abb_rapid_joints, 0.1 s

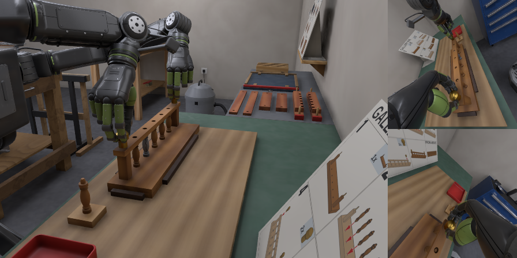R joints 124 11 -121 70 -75 111 -42, 530 -160 1002, 0 0 -100, -5 -100 0, 18, tips 16 31 123, 24 63 124, 6 64 124, -10 40 63, -21 39 57. L joints 98 37 -76 64 115 -85 -47, 567 178 1001, 0 0 -100, -21 98 0, 17, tips 14 -31 123, 25 -64 125, 7 -64 124, -10 -40 63, -21 -39 57. Torso joints 299. Base. Camera 763 -738 1243, -14 92 -36, 99 15 0
T_ROB_R: MoveAbsJ [124.0,10.8,-120.6,70.2,-75.1,110.9,-42.3], vmax, fine, tool0;
T_ROB_R: g_MoveTo 17.9;
T_ROB_R: Set_thumb [16.0,30.8,123.2];
T_ROB_R: Set_index [23.7,63.3,124.1];
T_ROB_R: Set_middle [5.7,64.2,124.0];
T_ROB_R: Set_ring [-9.7,40.5,63.4];
T_ROB_R: Set_little [-20.9,38.9,57.1];
T_ROB_L: MoveAbsJ [98.4,36.6,-76.2,63.9,115.4,-84.8,-46.8], vmax, fine, tool0;
T_ROB_L: g_MoveTo 17.4;
T_ROB_L: Set_thumb [14.3,-31.4,123.3];
T_ROB_L: Set_index [24.8,-63.8,124.7];
T_ROB_L: Set_middle [6.7,-63.8,124.1];
T_ROB_L: Set_ring [-9.8,-39.9,63.4];
T_ROB_L: Set_little [-21.0,-39.2,57.1];
Set_torso [298.6];
Set_base [0.0,0.0,0.0];

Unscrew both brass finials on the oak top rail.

T_ROB_R: MoveAbsJ [127.3,16.5,-119.6,82.6,-82.5,101.7,-55.5], vmax, fine, tool0;
T_ROB_R: g_MoveTo 2.8;
T_ROB_R: Set_thumb [19.9,66.2,105.8];
T_ROB_R: Set_index [21.1,46.5,117.7];
T_ROB_R: Set_middle [5.5,46.7,115.6];
T_ROB_R: Set_ring [-9.7,40.5,61.3];
T_ROB_R: Set_little [-20.2,39.4,55.4];
T_ROB_L: MoveAbsJ [100.2,42.2,-79.4,76.8,106.7,-74.0,-21.1], vmax, fine, tool0;
T_ROB_L: g_MoveTo 2.4;
T_ROB_L: Set_thumb [19.3,-66.2,106.8];
T_ROB_L: Set_index [21.0,-44.9,118.2];
T_ROB_L: Set_middle [5.4,-46.7,116.5];
T_ROB_L: Set_ring [-9.8,-39.9,61.3];
T_ROB_L: Set_little [-20.3,-40.3,54.4];
